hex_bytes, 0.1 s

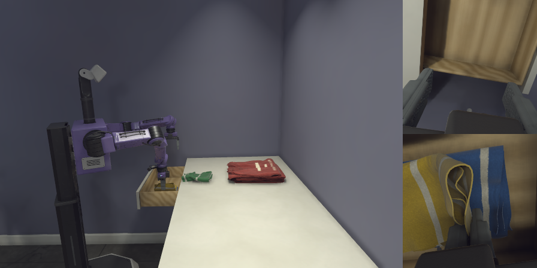R -277 713 1658, 1 100 6, -2 6 -100, 8. L -247 524 1965, 0 100 -9, -100 0 2, 89. Base. Camera 1456, -1 21 98, 100 3 0

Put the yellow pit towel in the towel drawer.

7FC81A80C8157F87FEF128008008008008008000E2800800800
